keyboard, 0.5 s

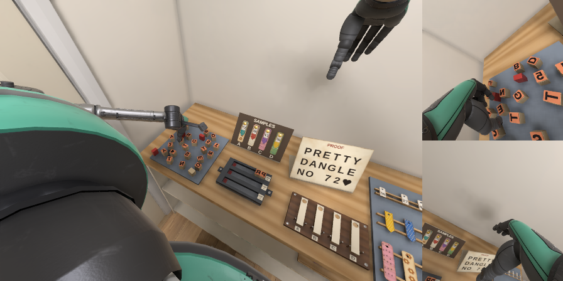R 281 164 376, 0 100 0, 60 0 80, 96, tips 15 -12 123, 21 106 124, 4 106 125, -13 107 122, -28 104 102. L -149 524 509, -24 97 3, -13 0 -99, 25, tips 15 -19 124, 15 -74 125, 6 -43 74, -10 -40 66, -22 -39 59. Base. Head 37 46. Camera 1389, -2 74 67, 100 3 0

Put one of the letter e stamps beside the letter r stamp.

L> a1 f7 x6 thumb 0 -6 0 index 0 4 0
